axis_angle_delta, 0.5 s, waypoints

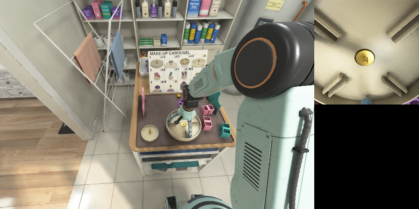R 424 30 910, 2 0 -100, 97 25 2, 142, tips 0 -81 146, 70 40 147, -70 40 147. Base. Camera 49 205 1533, 64 -4 -76, -6 -100 0

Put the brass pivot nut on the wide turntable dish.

position: 1.9 -1.1 4.0; rotation: -0.06 -0.96 -0.28 5.4; thumb: 0.0 0.3 0.0; index: -0.2 -0.1 0.0; middle: 0.2 -0.1 0.0
base: -0.1 0.0 0.0
